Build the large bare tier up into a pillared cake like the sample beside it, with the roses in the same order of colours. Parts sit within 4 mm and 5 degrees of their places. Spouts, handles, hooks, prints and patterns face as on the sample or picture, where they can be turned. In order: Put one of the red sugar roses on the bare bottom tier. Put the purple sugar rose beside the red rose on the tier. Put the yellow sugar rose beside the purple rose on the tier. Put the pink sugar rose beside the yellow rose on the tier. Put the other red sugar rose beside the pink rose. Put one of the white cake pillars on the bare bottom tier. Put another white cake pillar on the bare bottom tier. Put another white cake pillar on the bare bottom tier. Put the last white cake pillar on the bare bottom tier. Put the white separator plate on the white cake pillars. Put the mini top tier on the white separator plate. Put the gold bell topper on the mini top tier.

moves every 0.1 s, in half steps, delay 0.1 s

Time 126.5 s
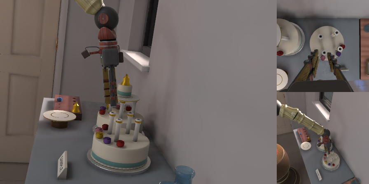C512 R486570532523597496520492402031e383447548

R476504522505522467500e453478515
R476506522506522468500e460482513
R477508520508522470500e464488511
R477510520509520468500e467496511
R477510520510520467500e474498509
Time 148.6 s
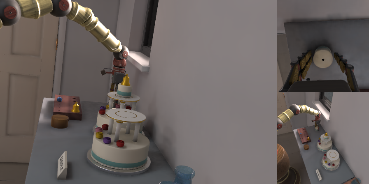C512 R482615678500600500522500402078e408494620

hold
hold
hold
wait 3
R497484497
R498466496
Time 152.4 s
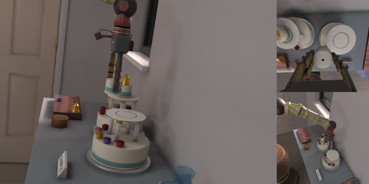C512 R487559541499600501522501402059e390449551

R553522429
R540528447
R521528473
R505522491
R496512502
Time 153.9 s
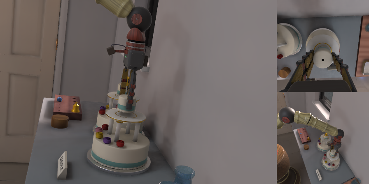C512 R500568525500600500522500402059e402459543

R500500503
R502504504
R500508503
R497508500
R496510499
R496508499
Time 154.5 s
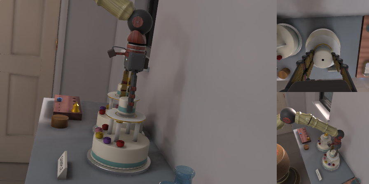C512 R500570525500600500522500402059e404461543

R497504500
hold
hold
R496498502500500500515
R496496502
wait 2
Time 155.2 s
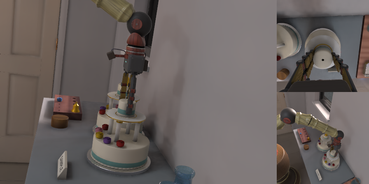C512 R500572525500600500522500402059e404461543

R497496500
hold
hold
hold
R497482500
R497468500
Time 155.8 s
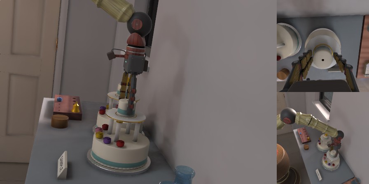C512 R500572525500600500522500402074e404461543

R497448500
R493438505500500500468
R487438515
R477452533
R462474560
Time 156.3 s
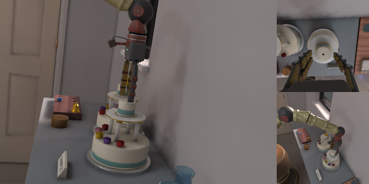C512 R500560526500600500522500402074e400457544

R448492582
R439508592
R438518594
R439526592502502501500
R440528594
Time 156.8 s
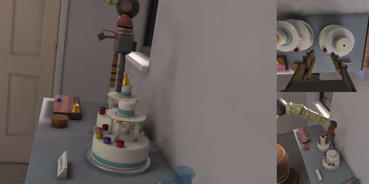C512 R487559546500600499522499402051e390449553

R440526594
R439526595
R438526594
R438526594
R439526595
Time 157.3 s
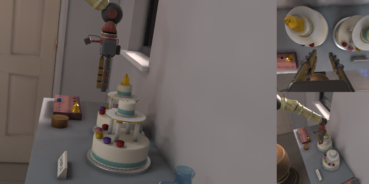C512 R472567570500600499521499402042e381444562

R439526595
R440526594
R439526592
R439528592
R440530594
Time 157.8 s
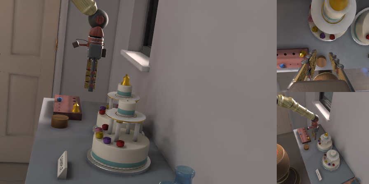C512 R456575595500600499521499402042e375443571

R442536592
R444542586
R453550573
R465556557
R480550530
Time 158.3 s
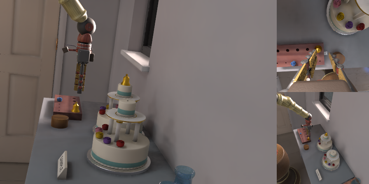C512 R442586617500600499521499402042e373445581

R492536509
R500516497
R501504496
hold
hold
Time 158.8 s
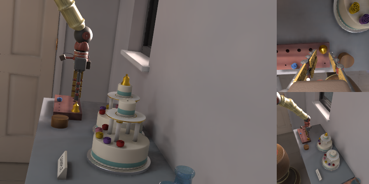C512 R439594621500600500521500402042e376448585

hold
hold
R500496497
R501498496
hold
hold
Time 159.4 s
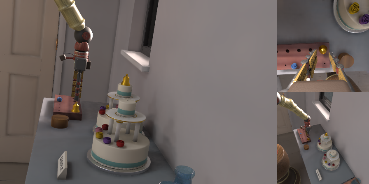C512 R440594621500600500521500402042e377448585

hold
R503500497
R504504495
R503514497
R500520497
R498530499e525516514
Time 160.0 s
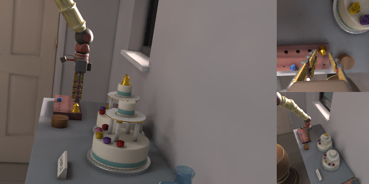C512 R440597621499600500521500402042e378449586

R498536499e528520516
R497536497e527520515
R497528497e519518511
R498512499e513512506
Re509506505
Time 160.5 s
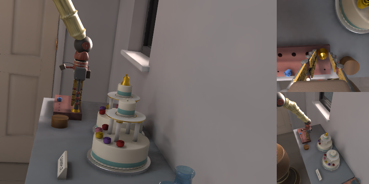C512 R440605621499600500521500402042e383453588

hold
R500496497501500498479
R500496497
R500496497500500500500
R498496499
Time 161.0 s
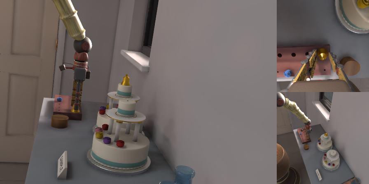C512 R441605621500600500521500402042e383453588

hold
hold
hold
hold
hold
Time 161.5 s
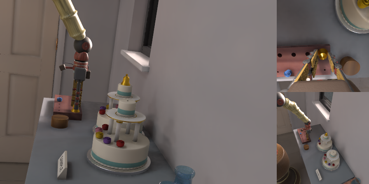C512 R440605621500600500521500402030e383453588

hold
hold
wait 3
R498484499
R498468499
R500450497
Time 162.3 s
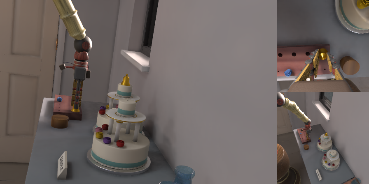C512 R441604621500600500521500402026e383453588

R500442494
R509440484
R517444468500498500500
R535446443500496500500
R547446424499496502500
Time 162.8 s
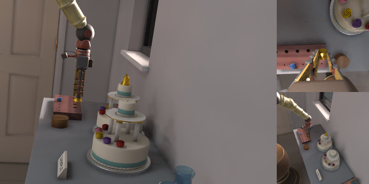C512 R443590617500600500522500402026e377447583

R554446412499496502500
R556446408500494500500
R556448408498494499500
R556448408498494499500
R554450409
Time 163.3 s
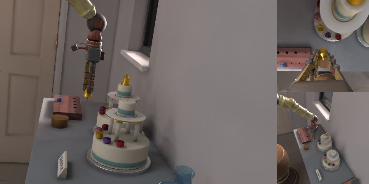C512 R458577595500600501527501404026e377444572

R556450411497496500500
R556448411497494500500
R554448409498494499500
R553448411498496499500
R553448411498496499500
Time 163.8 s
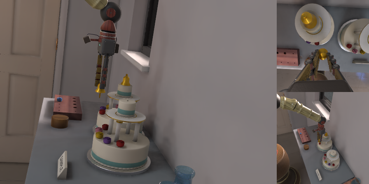C512 R473564571500600501531501405026e380444563

R554450412498494499500
R554448412498494499500
R553448414498494499500
R553448414498496499500
R552450412498496499500
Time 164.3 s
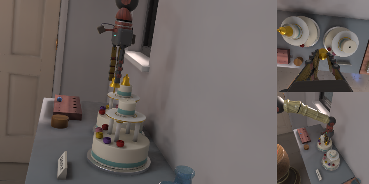C512 R488552549500600501536501407026e387446555

R552450412498496499500
R549458418498496499500
R543468429498496499500
R529486451498496499500
R515500473
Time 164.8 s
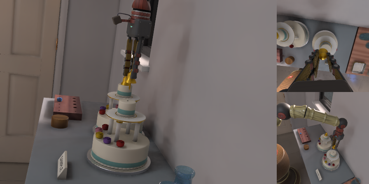C512 R501542528500600501539501408026e398454546

R502502491
hold
hold
hold
R497498500
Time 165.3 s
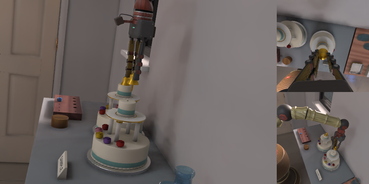C512 R502543526500600500540500408026e399455544

R496498502
hold
hold
hold
hold
R493504499
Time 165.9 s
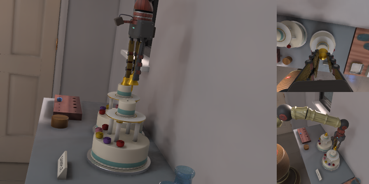C512 R502543526500600500540500408026e399455544

R489512501
R487520500
R487524500
R490526499
R494524500
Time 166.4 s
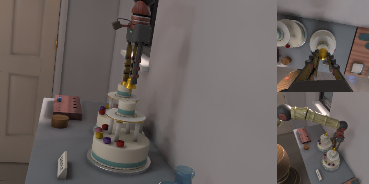C512 R501548526500600500540500408026e399455544

R496522499
R497524500
R497524500
R496526502
R496524502
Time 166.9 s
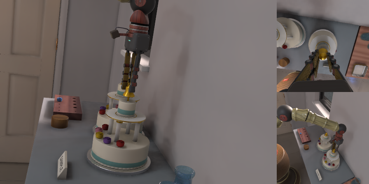C512 R500554525500600500540500408026e400456544

R496520502
R496510502
hold
hold
R497498500500500500520
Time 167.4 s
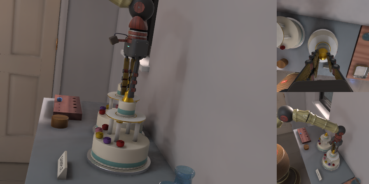C512 R500559525500600500540500408026e401457544

R497496500
hold
hold
hold
hold
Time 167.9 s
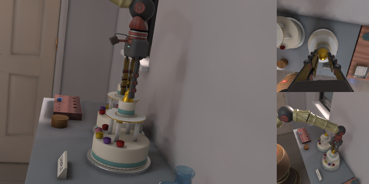C512 R500559525500600500540500408035e401457544

hold
hold
hold
R496482502500500500540
R496466502500500500540
R494440500500500500540
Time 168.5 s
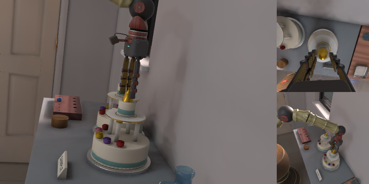C512 R500558525500600500540500408046e401457544

R487424500500500500540
R468426494500500500540
R445442490500500500540
R424460484500500500540
R415470482500500500540
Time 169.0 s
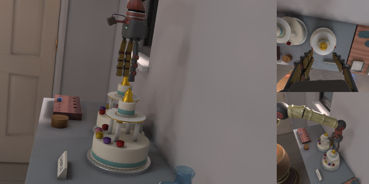C512 R495543524500600500540500408072e393450544

R430480487502500501540
R454488492502500501540
R481494497499500502533
R494496500499500502500
hold
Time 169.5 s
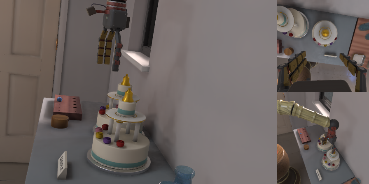C512 R481538521501600500540500408116e381443545

hold
hold
hold
hold
R496496502
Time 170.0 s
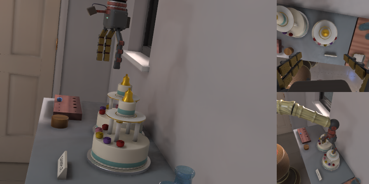C512 R481538521500600500540500408132e381443545

hold
hold
hold
hold
hold
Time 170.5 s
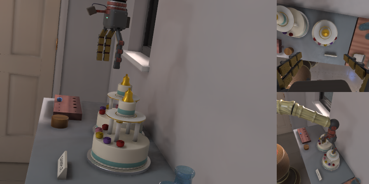C512 R480538521500600500540500408132e381443545

hold
hold
hold
hold
hold
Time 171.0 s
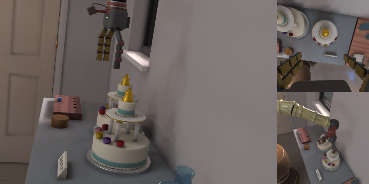C512 R481538521500600500540500408132e381443545

done
